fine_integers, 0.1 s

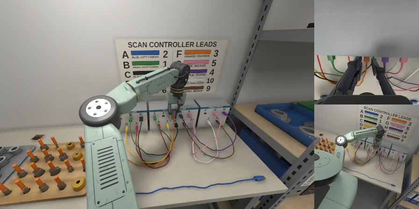R 777 -158 109, 4 4 -100, 1 -100 -3, 25. Base. Camera 246 -10 490, 86 -10 -49, -11 -99 0
77663,-15765,10910,-31061,-169,-616,2494,0,0,0

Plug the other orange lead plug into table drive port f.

77556,-15796,11111,-31061,-170,-600,2494,1,0,0
